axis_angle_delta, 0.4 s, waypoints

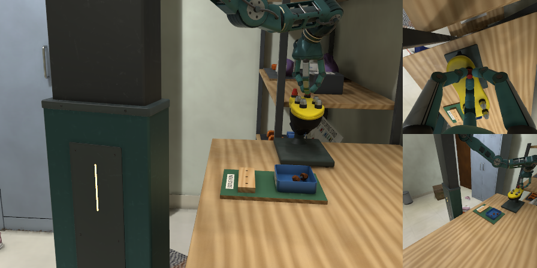R 487 -367 1014, 7 -7 -99, -57 -82 1, 11, tips 0 -14 153, 12 7 152, -12 7 153. Base. Camera -880 -432 1207, 93 28 -25, 29 -96 1

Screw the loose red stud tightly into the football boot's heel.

position: 0.0 0.0 -0.1; rotation: 0.07 -0.07 -1.00 27.9; gripper: 0.0; thumb: 0.0 1.0 -0.4; index: -0.9 -0.6 -0.5; middle: 1.2 -0.7 -0.7
base: 0.0 0.0 0.0
